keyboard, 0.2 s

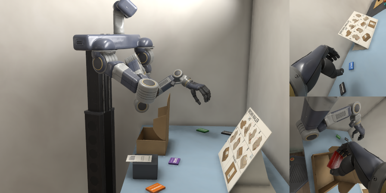R 13 349 1736, 0 100 0, 76 0 65, 65, tips 15 5 125, 21 86 126, 4 84 126, -12 81 122, -27 84 109. L 345 399 1832, 39 89 -25, -54 44 72, 41, tips 15 -19 124, 21 -75 125, 4 -74 126, -13 -75 122, -27 -77 109. Base. Camera 1486, 0 20 98, 100 1 0

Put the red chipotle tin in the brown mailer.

R> a10 f40 s21 x15 L> s1
